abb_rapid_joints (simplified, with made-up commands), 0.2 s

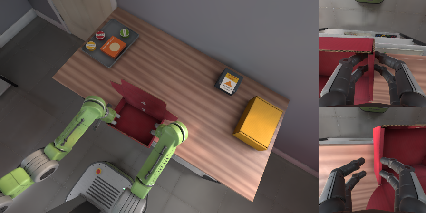R joints 0 2 71 40 66 -141 -35, 571 -155 88, 7 18 -98, -6 98 18, 35, tips 18 -25 146, 18 25 146, -18 25 147, -18 -25 147. L joints -11 -18 75 56 49 -133 -27, 512 112 45, 14 -2 -99, -5 100 -3, 3, tips 19 8 145, 18 -11 146, -18 -10 146, -18 8 146. Torso joints 684. Base. Camera 422 -170 947, 29 11 -95, 53 -84 7
T_ROB_R: MoveAbsJ [0.4,2.2,70.9,40.5,65.6,-140.7,-34.8], v10, fine, tool0;
T_ROB_R: g_MoveTo 34.6;
T_ROB_R: Set_thumb [18.4,-25.2,146.1];
T_ROB_R: Set_index [18.4,25.4,145.8];
T_ROB_R: Set_middle [-18.4,24.8,146.7];
T_ROB_R: Set_ring [-18.4,-24.9,146.5];
T_ROB_L: MoveAbsJ [-11.3,-17.8,74.6,56.2,48.7,-132.8,-26.9], v10, fine, tool0;
T_ROB_L: g_MoveTo 2.9;
T_ROB_L: Set_thumb [18.5,8.2,145.3];
T_ROB_L: Set_index [18.4,-10.7,145.8];
T_ROB_L: Set_middle [-18.4,-10.5,146.0];
T_ROB_L: Set_ring [-18.4,8.4,145.9];
Set_torso [683.9];
Set_base [0.0,0.0,0.0];

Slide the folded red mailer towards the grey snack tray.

T_ROB_R: MoveAbsJ [0.4,2.6,67.8,41.8,63.8,-138.8,-36.4], v100, fine, tool0;
T_ROB_R: g_MoveTo 34.5;
T_ROB_R: Set_thumb [18.4,-25.3,146.1];
T_ROB_R: Set_index [18.4,24.8,146.6];
T_ROB_R: Set_middle [-18.4,24.0,145.9];
T_ROB_R: Set_ring [-18.4,-24.8,146.6];
T_ROB_L: MoveAbsJ [-11.3,-17.1,75.4,55.3,49.3,-133.8,-26.2], v30, fine, tool0;
T_ROB_L: g_MoveTo 0.0;
T_ROB_L: Set_thumb [18.5,-15.0,130.9];
T_ROB_L: Set_index [18.4,24.4,123.7];
T_ROB_L: Set_middle [-18.4,25.5,123.1];
T_ROB_L: Set_ring [-18.4,-26.9,121.5];
Set_torso [677.0];
Set_base [-0.1,0.0,0.0];
